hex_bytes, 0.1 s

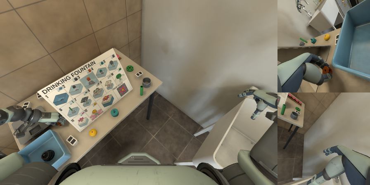R 446 440 218, 0 100 0, 0 0 100, 81, tips 13 -11 103, 20 89 104, 5 90 105, -8 34 56. L -446 663 217, -2 100 1, -96 -2 -26, 16, tips 13 -25 104, 20 -53 105, 5 -54 105, -9 -34 53. Base. Head 0 57. Camera 701, 0 84 54, 100 0 0

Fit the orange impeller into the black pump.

8008008008008008000008008008008008008008008008008008008008388186F08027FD837FBC7FA7EE7F9804810803800800800800800800800800800800800
